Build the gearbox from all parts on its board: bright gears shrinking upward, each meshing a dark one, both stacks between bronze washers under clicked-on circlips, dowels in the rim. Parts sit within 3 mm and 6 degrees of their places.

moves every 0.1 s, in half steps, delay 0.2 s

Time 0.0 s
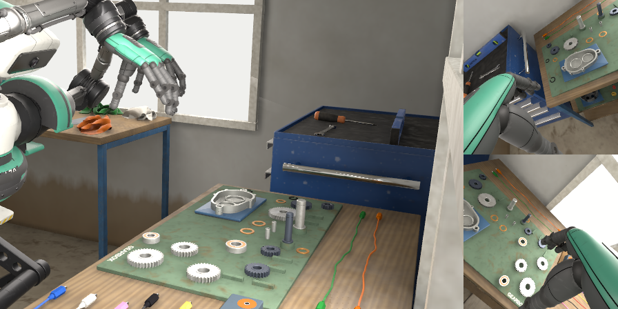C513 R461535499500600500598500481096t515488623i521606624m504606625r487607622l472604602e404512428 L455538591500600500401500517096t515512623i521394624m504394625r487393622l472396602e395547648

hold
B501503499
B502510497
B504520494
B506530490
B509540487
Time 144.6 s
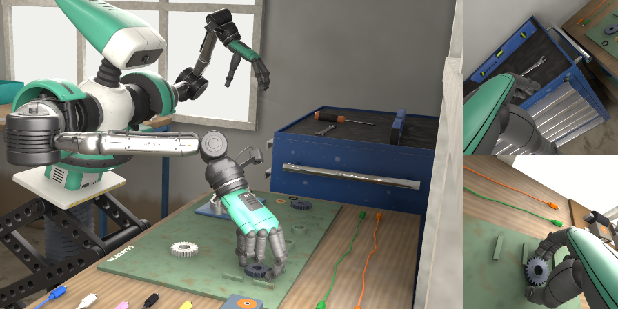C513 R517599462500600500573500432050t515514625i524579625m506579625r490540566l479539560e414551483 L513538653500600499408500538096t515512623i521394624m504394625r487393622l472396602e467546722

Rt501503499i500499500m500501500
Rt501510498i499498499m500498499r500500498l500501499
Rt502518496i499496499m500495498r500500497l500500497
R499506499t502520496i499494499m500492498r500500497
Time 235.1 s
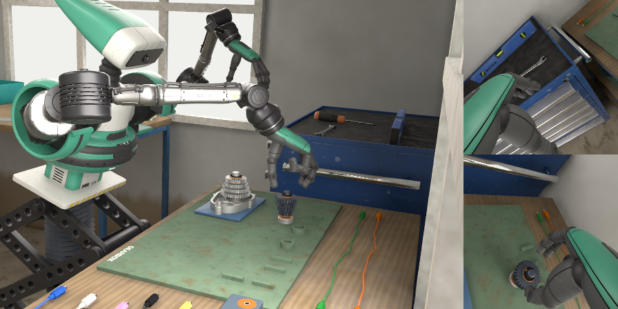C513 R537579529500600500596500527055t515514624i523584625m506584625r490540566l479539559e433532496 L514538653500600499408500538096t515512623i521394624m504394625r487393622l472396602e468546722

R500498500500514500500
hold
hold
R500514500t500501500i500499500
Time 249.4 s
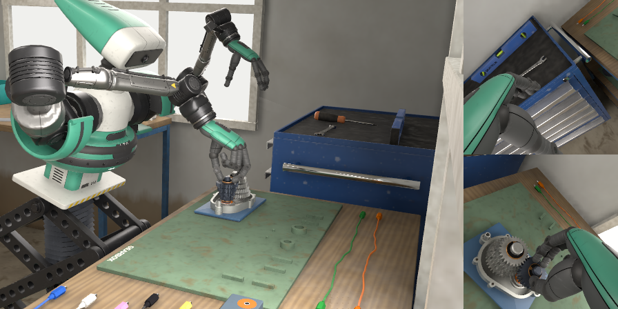C513 R503581542501600500599499485019t515530624i524564624m507564625r490540566l478539559e414524490 L513538654500600499408501538096t515512623i521394624m504394625r487393622l472396602e467546722

Rt501498501i500503501m500502501
R499534499t501505499i500499500m500498500r500500498l501500499
Rt501506499r500500497l501500498
R499532499r500500497l501500497
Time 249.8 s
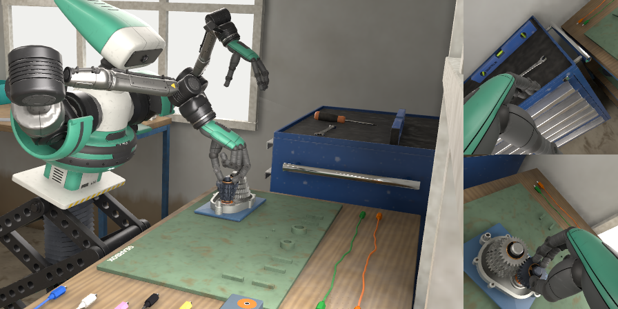C513 R504581542501600500599499486019t515530624i524564625m506564625r490540566l478539559e414524490 L513538654500600499408501538096t515512623i521394624m504394625r487393622l472396602e467546722

R499518499500500503500r500500497
R499504499t501504500
R500484497t500501500i500499500r500500501l500500501
R499462499t500498500i500501500m500501500e491484506
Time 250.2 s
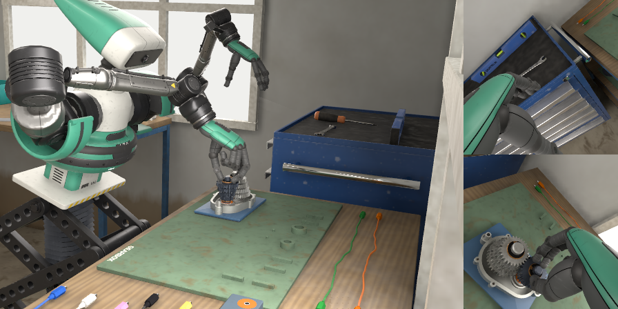C513 R503581542501600500599499486017t514532624i524565625m507563625r490540562l479539556e414524490 L513538653500600499408500538096t515512623i521394624m504394625r487393622l472396602e467546722

R493438498t500496500i500503500m500502500e483478505
R482426495t500491500i500508500m500509500r500500502l500500501e479492498
R465424489t500486500i500513500m500514500l500500502e469512485
R448430484t500483500i500516500m500517500e462526478
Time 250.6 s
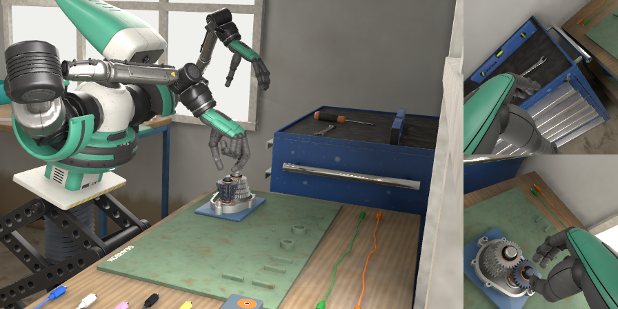C513 R503572542500600500599500486021t515529624i524566625m507564625r490540564l479539557e412522491 L514538653500600499408500538096t515512623i521394624m504394625r487393622l472396602e467546722

R438440479t500486500i500512500m500513500
R435454479e452524482
R445470483e462528484
R459484487
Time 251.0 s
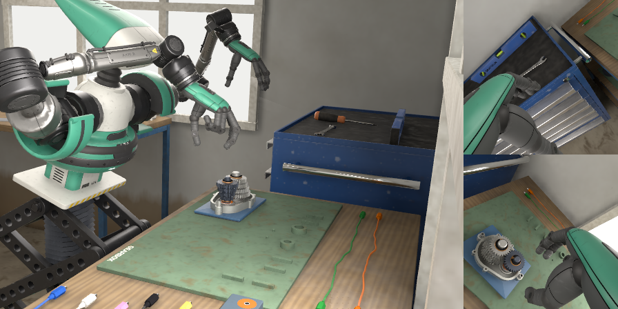C513 R492559538500600500599500485057t514511624i524583625m507583625r491540565l479539559e404525488 L514538653500600499408500538096t515512623i521394624m504394625r487393622l472396602e467546722

R479496493
hold
Rr500500501
hold
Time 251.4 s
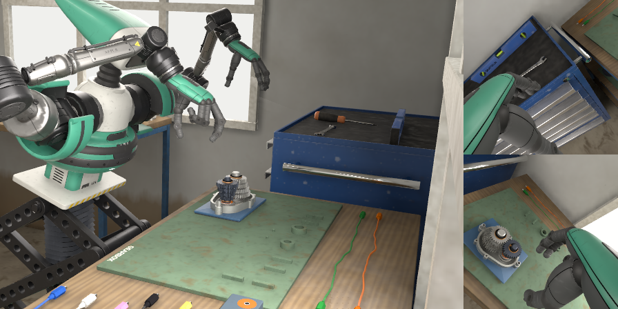C513 R485556536500600500599500485060t514509624i524584625m507584625r491540565l479539559e398530485 L514538653500600499408500538096t515512623i521394624m504394625r487393622l472396602e467546722

hold
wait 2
R499502501
hold
hold
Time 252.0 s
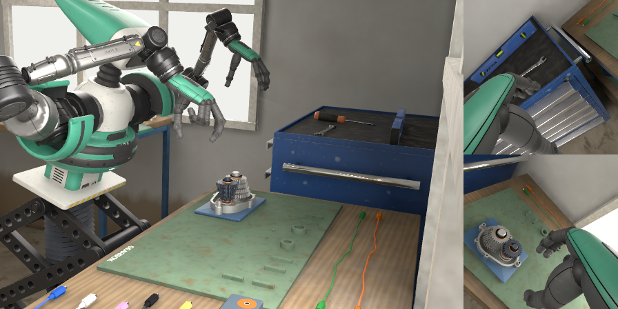C513 R485556536500600500599500486060t514509624i524584625m507584625r491540566l479539559e398530485 L514538653500600499408500538096t515512623i521394624m504394625r487393622l472396602e467546722

hold
hold
hold
hold
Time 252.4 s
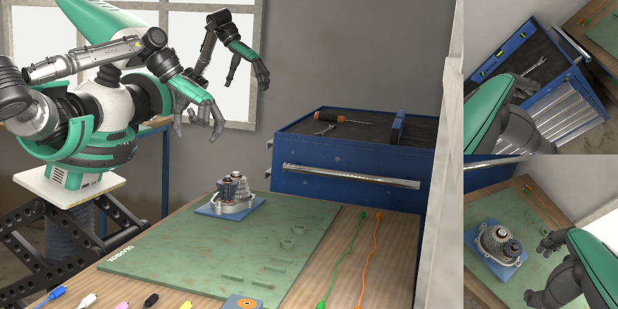C513 R485556536500600500599500486060t514509624i524584625m507584625r491540566l479539559e398530485 L514538653500600499408500538096t515512623i521394624m504394625r487393622l472396602e467546722

hold
hold
hold
hold
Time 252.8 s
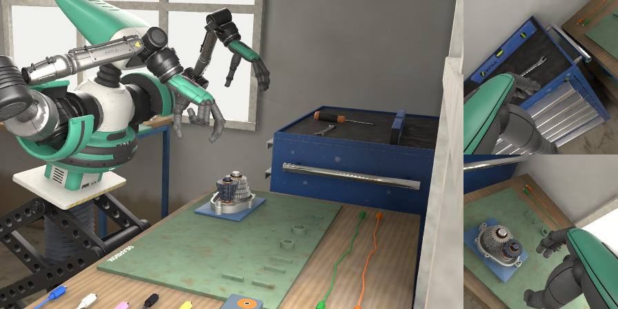C513 R485556536500600500599500486060t514509624i524584625m507584625r491540566l479539559e398530485 L514538653500600499408500538096t515512623i521394624m504394625r487393622l472396602e467546722

done
